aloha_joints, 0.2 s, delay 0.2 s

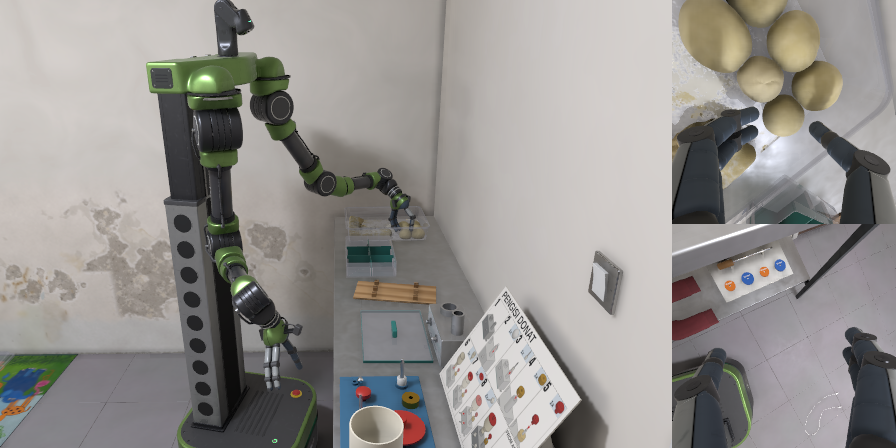R joints 55 -17 109 32 -99 38, 321 -438 803, 32 -28 -91, -16 -96 24, 126, tips 0 -75 146, 12 74 147, -12 74 147. L joints 52 27 60 55 -82 93, 530 586 850, 23 -13 -96, 83 -49 26, 55, tips 0 37 145, 12 -35 146, -12 -36 147. Torso joints 672. Base. Camera 717 -1535 1672, -21 91 -36, 98 22 -1
[0.902, 0.478, 1.054, 0.964, -1.435, 1.619, 0.44, 0.000, 0.037, 0.145, 0.012, -0.035, 0.146, -0.012, -0.036, 0.147, 0.957, -0.290, 1.906, 0.552, -1.736, 0.669, 1.00, 0.000, -0.075, 0.146, 0.012, 0.074, 0.147, -0.012, 0.074, 0.147, 0.672, 0.000, 0.000, 0.000]

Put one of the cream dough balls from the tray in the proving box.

[0.893, 0.491, 0.977, 0.972, -1.389, 1.569, 0.44, 0.000, 0.037, 0.145, 0.012, -0.036, 0.146, -0.012, -0.036, 0.147, 0.958, -0.290, 1.906, 0.552, -1.736, 0.669, 1.00, 0.000, -0.075, 0.146, 0.012, 0.074, 0.147, -0.012, 0.074, 0.147, 0.672, 0.000, 0.000, 0.000]
